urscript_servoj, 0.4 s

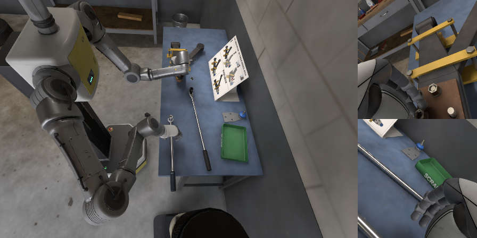R joints 43 69 -87 134 8 -62 90, 486 -228 145, 0 1 -100, 99 17 0, 43, tips 14 21 134, 25 81 135, 7 80 136, -11 81 131. L joints 26 -4 6 80 -43 -114 97, 570 341 99, 0 1 -100, 31 -95 -1, 14, tips 16 -36 134, 26 -66 136, 6 -66 135, -11 -46 60. Torso joints 873. Base. Camera 442 -614 1025, 10 49 -87, 99 -8 7
servoj([0.7481, 1.2127, -1.5103, 2.3411, 0.1310, -1.0900, 1.5664]) # right
rq_move(149) # right
set_thumb([0.014, 0.021, 0.134]) # right
set_index([0.025, 0.081, 0.135]) # right
set_middle([0.007, 0.080, 0.136]) # right
set_ring([-0.011, 0.081, 0.131]) # right
servoj([0.4584, -0.0747, 0.1099, 1.4044, -0.7585, -1.9892, 1.6973]) # left
rq_move(220) # left
set_thumb([0.016, -0.036, 0.134]) # left
set_index([0.026, -0.066, 0.136]) # left
set_middle([0.006, -0.066, 0.135]) # left
set_ring([-0.011, -0.046, 0.060]) # left
set_torso([0.873])
set_base([0.000, 0.000, 0.0000])

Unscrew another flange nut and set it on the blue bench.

servoj([0.7489, 1.2109, -1.5106, 2.3393, 0.1319, -1.0908, 1.5658]) # right
set_thumb([0.014, 0.020, 0.135]) # right
servoj([0.2012, 0.1730, -0.1854, 1.7921, -0.3873, -1.6843, 1.1029]) # left
rq_move(202) # left
set_thumb([0.015, -0.032, 0.134]) # left
set_index([0.026, -0.070, 0.136]) # left
set_middle([0.006, -0.069, 0.134]) # left
set_ring([-0.011, -0.045, 0.062]) # left
set_base([0.000, 0.000, -0.0004])
